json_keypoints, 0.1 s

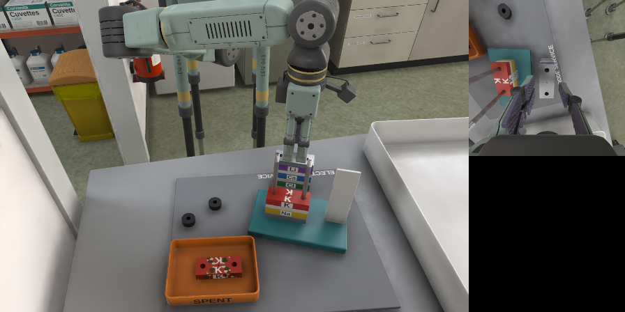R 647 174 124, 0 0 -100, -98 22 0, 44. Base. Camera 1163 66 559, -74 -2 -67, -1 100 -2
{"arm": {"points": [646.9, 174.3, 244.1, 678.6, 167.0, 124.2, 615.8, 181.0, 124.1]}, "base": [0.0, 0.0, 0.000]}

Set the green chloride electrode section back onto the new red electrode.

{"arm": {"points": [647.0, 174.2, 234.6, 678.6, 167.0, 114.7, 615.8, 181.0, 114.6]}}
